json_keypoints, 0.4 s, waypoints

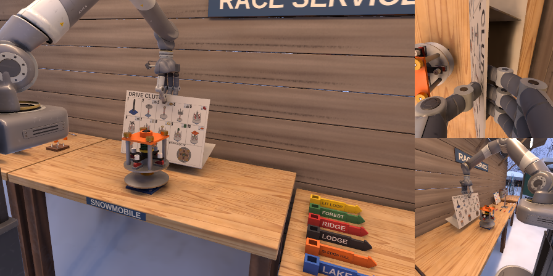R 677 -99 328, 0 0 -100, 100 -2 0, 0, tips 0 -15 175, 30 6 178, 0 7 177, -30 8 178. Base. Camera -411 -714 496, 90 34 -27, 36 -93 5
{"arm": {"points": [677.6, -98.9, 447.6, 667.2, -99.2, 327.6, 687.2, -99.6, 327.6], "thumb": [0.0, -15.0, 175.4], "index": [30.3, 5.5, 178.1], "middle": [0.0, 7.3, 177.2], "ring": [-30.3, 7.9, 177.9]}, "base": [0.0, 0.0, 0.000]}

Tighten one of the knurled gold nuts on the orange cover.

{"arm": {"points": [659.8, -23.0, 414.0, 649.9, -23.2, 294.0, 669.9, -23.4, 294.1], "thumb": [0.0, -5.1, 171.4], "index": [30.3, -1.0, 175.3], "middle": [0.0, 5.3, 176.2], "ring": [-30.3, 0.9, 174.9]}, "base": [0.1, 0.0, 0.000]}
